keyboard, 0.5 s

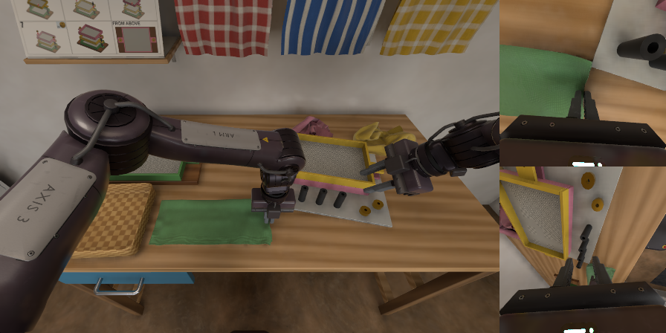R 295 427 346, -42 85 31, 0 34 -94, 36. L 56 578 327, -3 100 0, 100 3 1, 5. Base. Head 0 47. Camera 596, 0 73 68, 100 0 0

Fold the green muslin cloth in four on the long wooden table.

L> a5 r23 l1 x5
